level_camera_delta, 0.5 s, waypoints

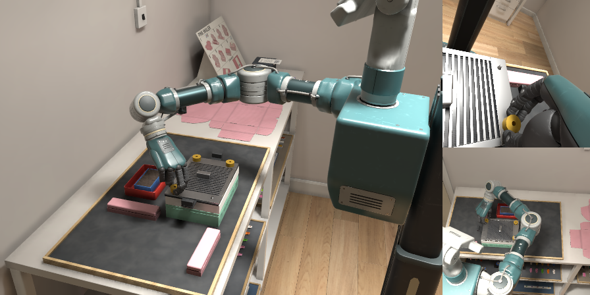R -112 630 945, 0 100 1, 63 1 -77, 18, tips 15 30 124, 24 62 125, 6 63 125, -10 43 56, -22 42 51. Base. Camera 743, 1 48 88, 100 -2 0

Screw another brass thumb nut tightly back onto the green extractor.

R501499497500625500485t502518494i499493498m500493496r500500500l501499501 B500500500
